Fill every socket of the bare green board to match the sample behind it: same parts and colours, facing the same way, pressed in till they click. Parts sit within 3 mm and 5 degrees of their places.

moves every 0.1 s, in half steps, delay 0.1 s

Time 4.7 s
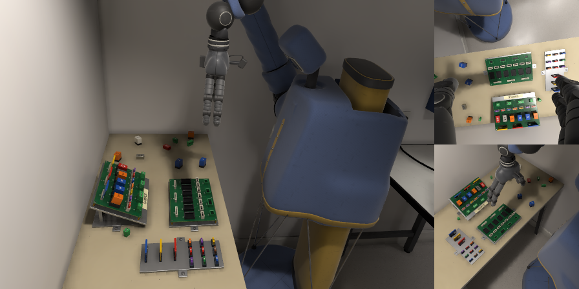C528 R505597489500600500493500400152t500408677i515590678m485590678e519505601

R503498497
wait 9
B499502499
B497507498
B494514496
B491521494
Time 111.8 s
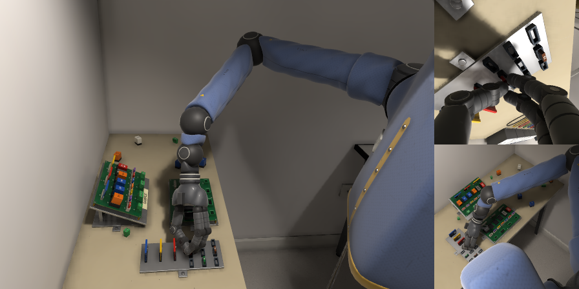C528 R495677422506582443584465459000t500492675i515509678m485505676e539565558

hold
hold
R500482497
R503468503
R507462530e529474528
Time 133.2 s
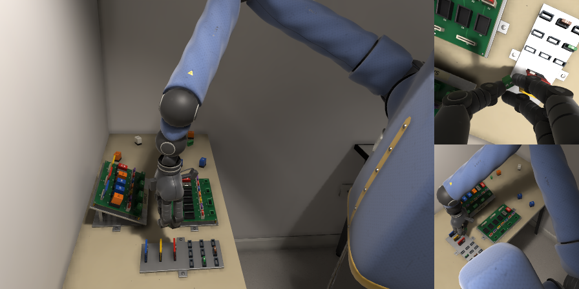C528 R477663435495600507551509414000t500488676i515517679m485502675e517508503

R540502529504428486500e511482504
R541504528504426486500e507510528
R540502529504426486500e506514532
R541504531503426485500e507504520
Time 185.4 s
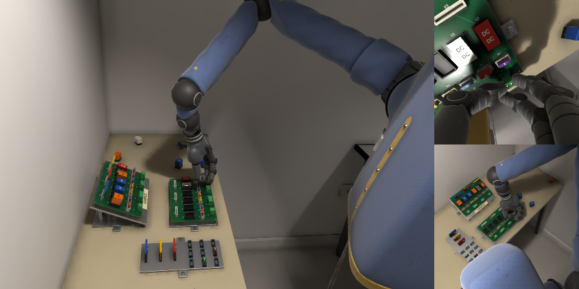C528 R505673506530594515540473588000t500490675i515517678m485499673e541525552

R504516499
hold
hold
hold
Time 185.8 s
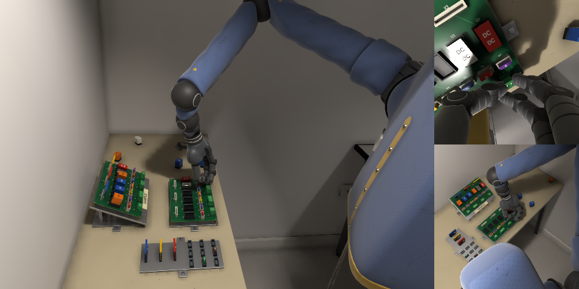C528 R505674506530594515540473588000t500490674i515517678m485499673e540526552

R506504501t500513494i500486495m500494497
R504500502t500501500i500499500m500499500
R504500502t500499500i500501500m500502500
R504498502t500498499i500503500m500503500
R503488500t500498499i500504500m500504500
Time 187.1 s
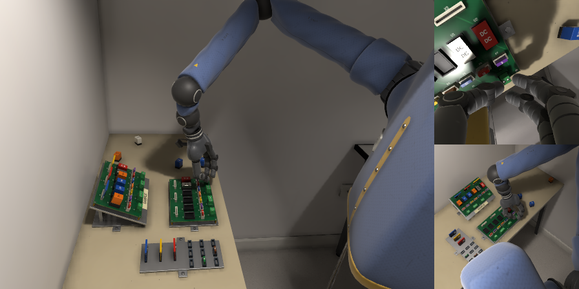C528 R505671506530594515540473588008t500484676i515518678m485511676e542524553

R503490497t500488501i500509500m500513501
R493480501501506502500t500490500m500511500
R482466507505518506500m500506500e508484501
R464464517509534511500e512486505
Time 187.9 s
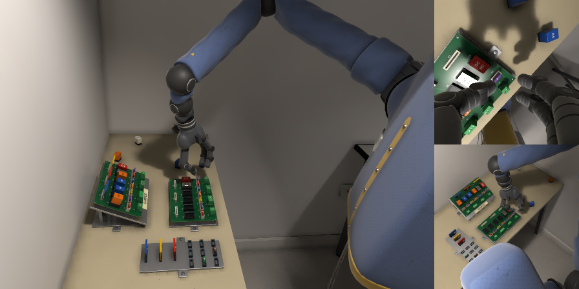C528 R495665512525596513571473565033t500471677i515527679m485527678e545522555

R435500531512570521500
R436500533511570519500e503526513
R436498533509570521500e501524510
R436500533508570519500e502526512
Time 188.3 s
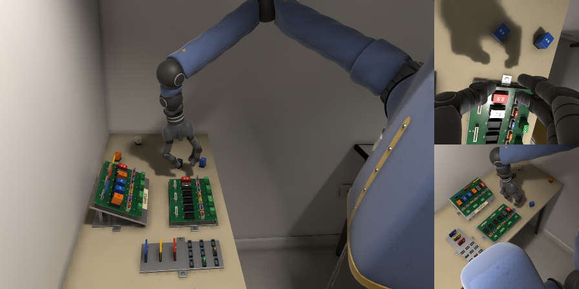C528 R481665519518598511596480519033t500471677i515527679m485527678e546527558

R438500531507570520500
R436500533505570519500
R436498533505572519500
R436500533503572519500
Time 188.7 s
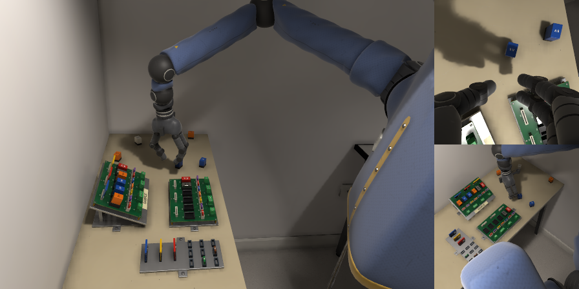C528 R467666526510599509595493468033t500471677i515527679m485527678e546532560

R438500531501572520500e497530505
R438500531500572518500e495532504
R435498531498572517500e490538501
R435498531496570517500e490538501
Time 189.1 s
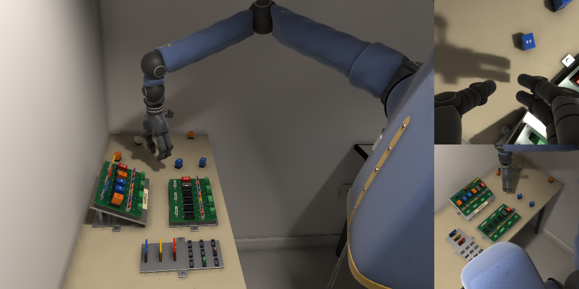C528 R454666534502600507566504425033t500471677i515527679m485527678e546538561

R436500533496570517500
R438500531496572517500
R438500531494572515500
R436498530492572515500
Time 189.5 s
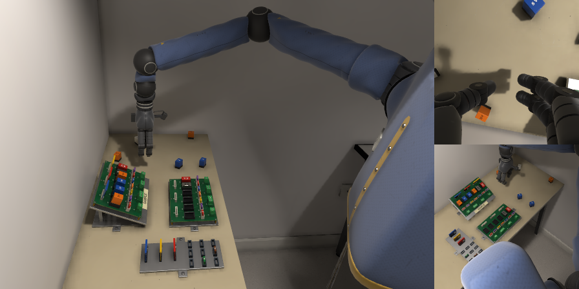C528 R440667541495600504519505402033t500471677i515527679m485527678e544545561

R435500528490572516500
R432502525489572515500
R431504521489570515500e475540479
R431504511490554513500
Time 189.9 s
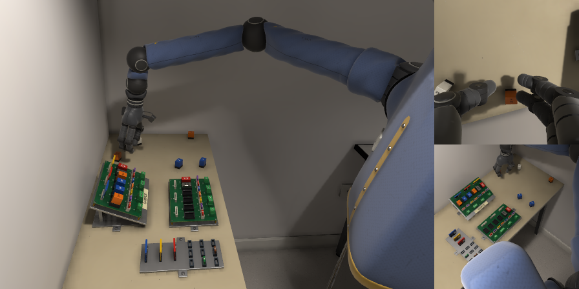C528 R425668547487599502467498406033t500471677i515527679m485527678e540554559

R435506500495528507500
R451504494
R475500492
R497496497503498503500
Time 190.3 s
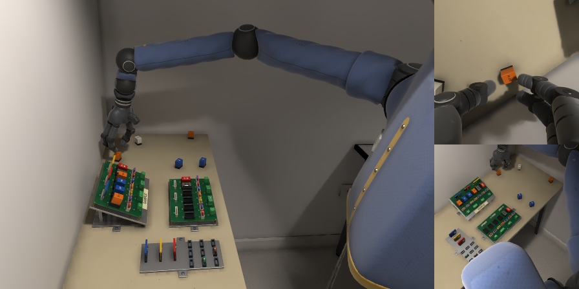C528 R412670549484599501444491417033t500471677i515527679m485527678e533558551

hold
R503496497
R498504494500496500500
R496518493500488500500
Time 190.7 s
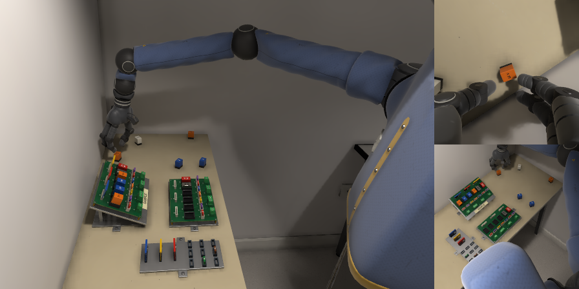C528 R412669549482598502445491417033t500471677i515527679m485527678e533558552

R498528491500488500500
R502530496
R502520499
R502508499
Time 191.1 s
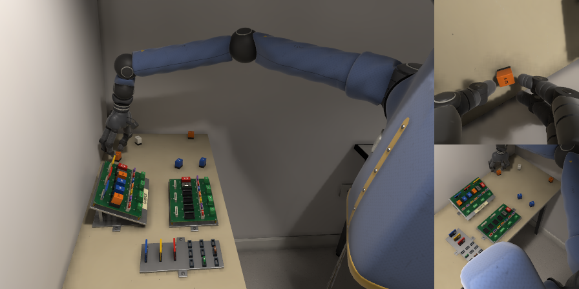C528 R411675548483598500450491414033t500471677i515527679m485527678e532561550

hold
hold
hold
Rt500505500i500494500m500495500
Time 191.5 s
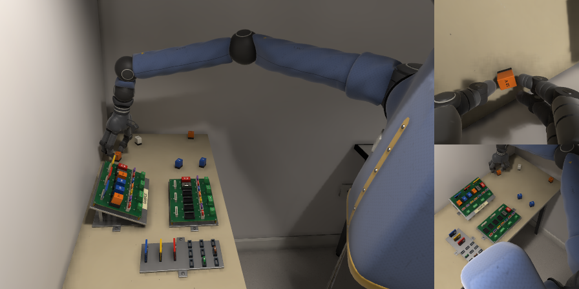C528 R411676548482598500450491414033t500471677i515527679m485527678e532562550

hold
R504496499t500505500i500494500m500495500
Rt500505500i500494500m500495500
Rt500501500i500499499m500495500
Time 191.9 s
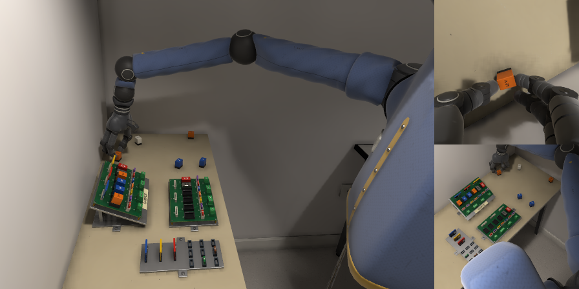C528 R411676549482598500450491414024t500476677i515522679m485522678e532562550

Rm500495500
Rm500495500
Rm500495500
Rm500495500
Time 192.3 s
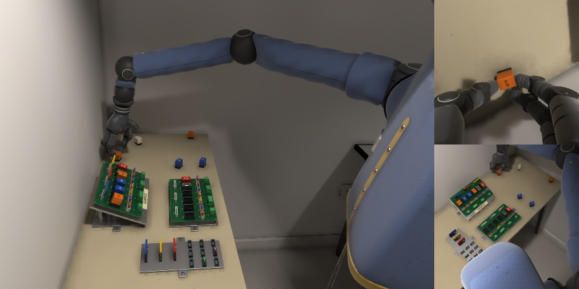C528 R411676549482598500450491414021t500476677i515522678m485517678e532562551

Rm500495500
Rm500495500
Rm500495500
Rm500498500
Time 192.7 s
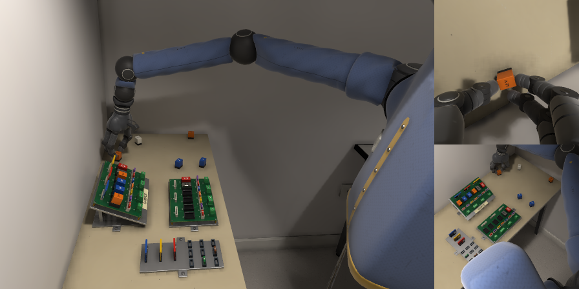C528 R411676549482598500450491414018t500476677i515522678m485511678e532562551

Rt500506498i500496499m500497498
Rt500511496i500492498m500495497
Rt500515495i500489497m500492496
Rt500512496i500488496
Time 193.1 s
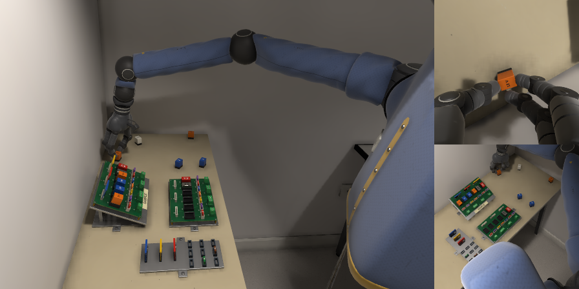C528 R411676549482598500450491414013t500479676i515523678m485506676e532562551

R502496499i500486495m500495498
Ri500484494
hold
Ri500484495
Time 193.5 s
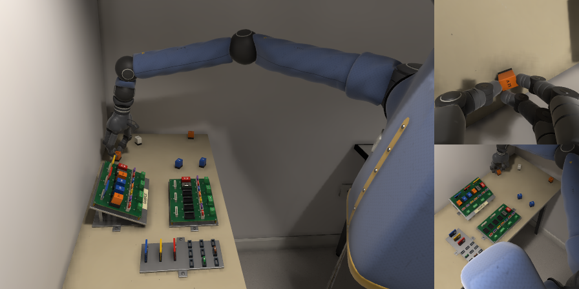C528 R411676549482598500450491414008t500481676i515524679m485501674e532562551

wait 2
R503486497
R507474496500498500500
R531464497500494500500
R562460493502488499500e540472542
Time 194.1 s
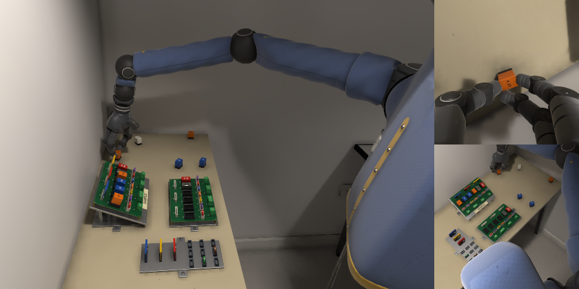C528 R412674549482598500450491414008t500481676i515524679m485500674e533561551

R586464475503466495500e548464546
R594472450504444492500e541464536
R594488429504434489500e532476526
R588486419502432490500e527468519
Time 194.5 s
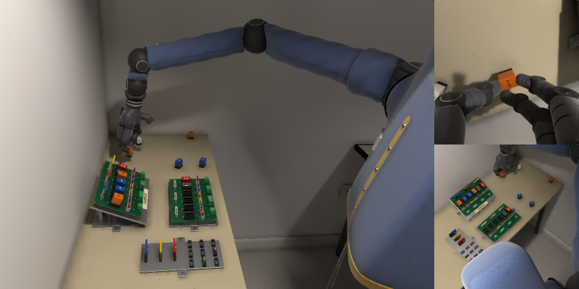C528 R427668544485599499471494404008t500481676i515524679m485500674e543554562

R590496414499430490500
R589494416499430490500
R589494416498430491500
R589494413495430491500e508482504
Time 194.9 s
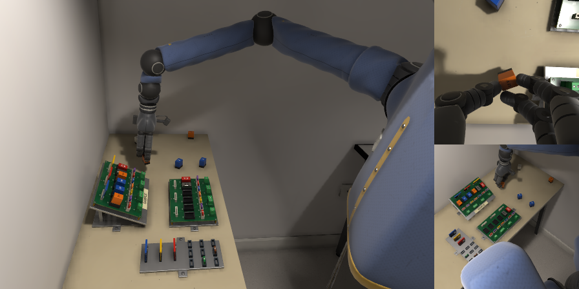C528 R445667527492600495519496402008t500481676i515524679m485500674e550547566

R589494416495430491500e508480504
R587494414495430494500e507480502
R587494414493430495500
R589494416491430495500t500509497i500483494
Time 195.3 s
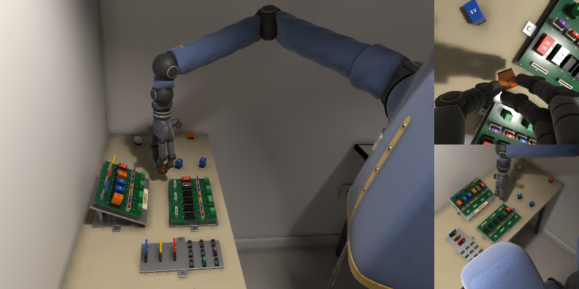C528 R463666510499600490563493423008t500481676i515524679m485500674e553542568

R589496416489432496500
R584496420489436496500e497494497
R567502434490448498500e495494494
R545508454493464498500
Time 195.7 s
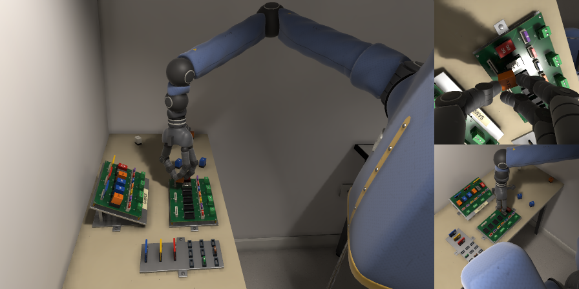C528 R482665493507599486591488461008t500481676i515523679m485500674e554540568

R525508477496482498500
R509502490
hold
hold
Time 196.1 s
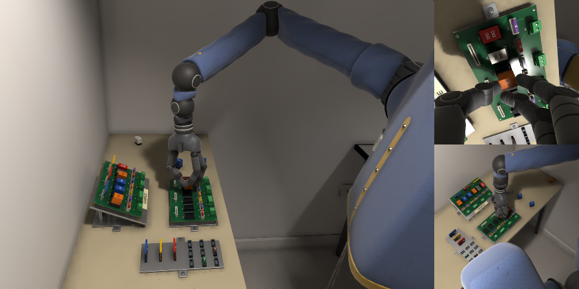C528 R488667488510598484596487477008t500481676i515523678m485500674e553540568

R500504497
R499510496503500500500
R499514496
R499512496
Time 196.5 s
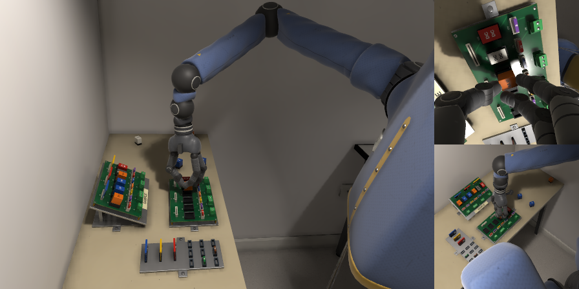C528 R487668487510598484596486477008t500481676i515523678m485500674e553540567

R502508496
hold
hold
R502504499t500513496i500481493m500497499
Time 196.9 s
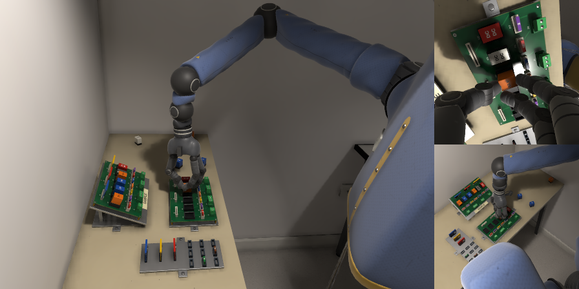C528 R487670487510598485596487477008t500481676i515523678m485500674e552541567

Rt500522490i500474489m500490495
R502506499t500525488i500471487m500488494
R502508499t500526488i500469487
Ri500468486m500494497
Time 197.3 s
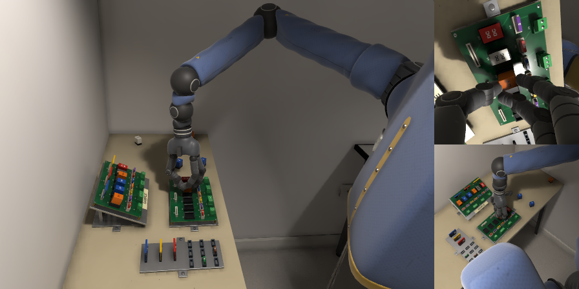C528 R487670487510598485596487477005t500482675i515523678m485495672e552541567

hold
Rt500524489
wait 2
R502508499
R504510499
R504512499
R504514499
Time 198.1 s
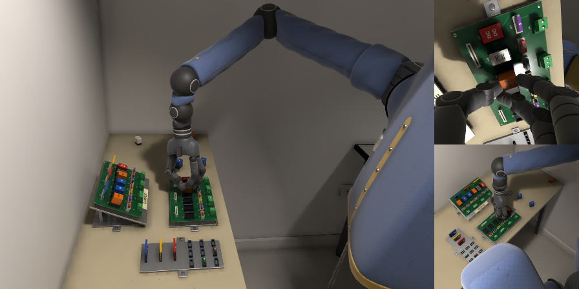C528 R487670487510598485596487477004t500482675i515523678m485495671e551542567

R504514499
Rm500496498
Rt500527487i500473490m500493497
hold
hold
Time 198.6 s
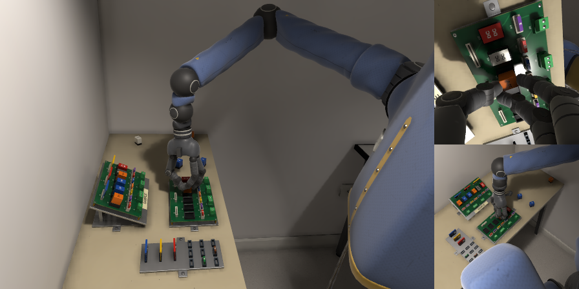C528 R487671487510598485596487477004t500483675i515524678m485495671e551542567

R506514501
R506518501
R507520499
R507516499
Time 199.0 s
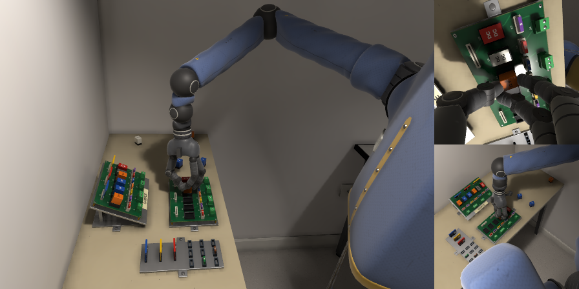C528 R487671487510598485596487477003t500484675i515525678m485494671e551543567

hold
R507516499
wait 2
R507510496t500513494i500485496m500497498
R507504496t500499500i500499500m500499500
R507502496t500499500i500501500m500502500
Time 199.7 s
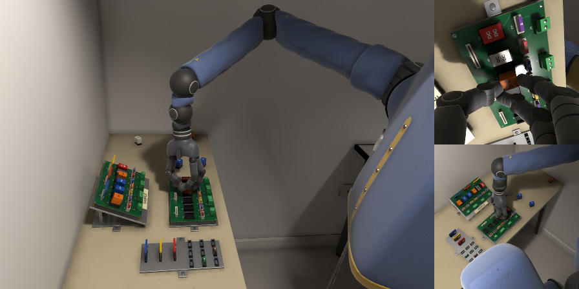C528 R487671487510598485596487477004t500483675i515525678m485494671e551543566

R507500496t500498500i500503500m500503500
R506488498t500498500i500504500m500505501
R506476498t500494501i500506500m500516504
R503478497t500493501i500502500m500527506
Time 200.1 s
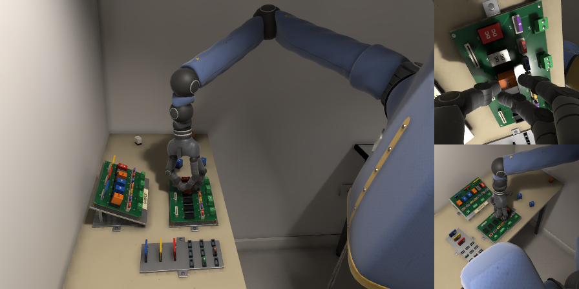C528 R487670487510598485596487477011t500479676i515528679m485497671e552542567

Rt500493501i500498500m500523505
Rt500498500i500494499m500515503
Rt500501500m500507501
Rm500503501
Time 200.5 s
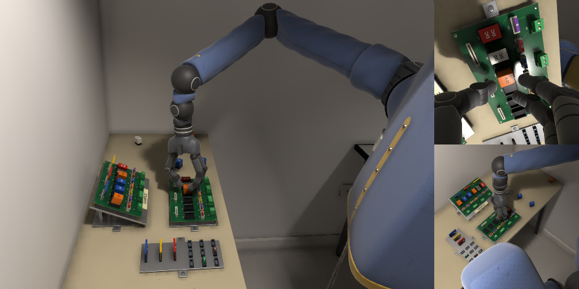C528 R487668487510598485596487477029t500473676i515527678m485521677e552541567

Ri500498500m500502501
R502494496t500497500i500502500m500505501
R502490496
R499486508503510500500
R495484528504528499500e517492512
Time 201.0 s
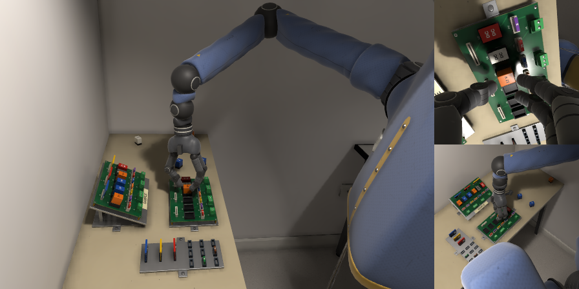C528 R487668487510598485596487477031t500472676i515526678m485526678e552541567

R490486545507548496500
R488492554508560494500
R489500559508568494500
R487500560509570495500
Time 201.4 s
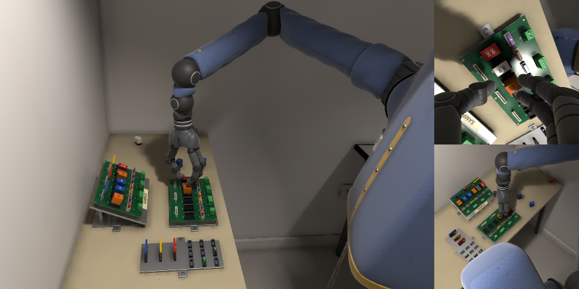C528 R485666495508599487585486449034t500471676i515527678m485527678e556540570

R487500560510570497500e523512518
R487500560510568497500e521508516
R487500560509568498500e520512515
R487500560507570496500e521514516
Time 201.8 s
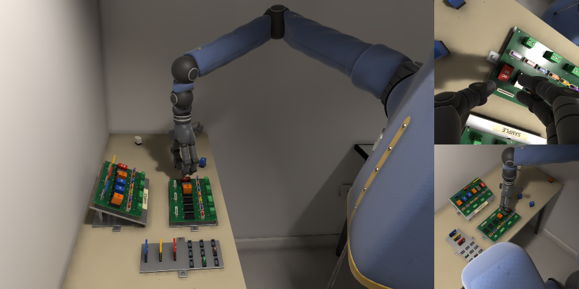C528 R482666509505599489549488414034t500471676i515527678m485527678e562543574

R487502560507570496500
R487502560507570499500
R487500560507570499500
R487498560507570499500
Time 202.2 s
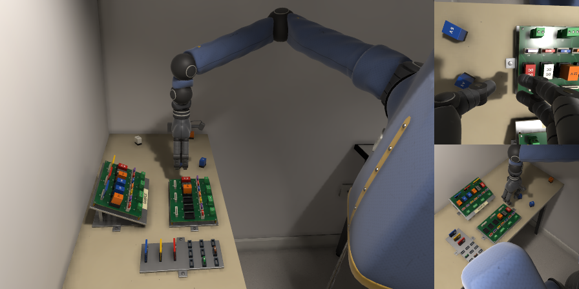C528 R480667522503600492500492400034t500471676i515527678m485527678e566546577

R487500560506570501500e517514512
R486502558506570501500e517510512
R486504556504562502500
R490512547504552502500
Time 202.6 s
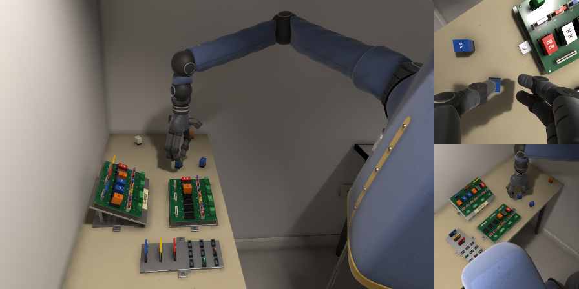C528 R477668535500600495451496413034t500471676i515527678m485527678e570548580

R494512534503536500500
hold
R500498500501504502500
hold
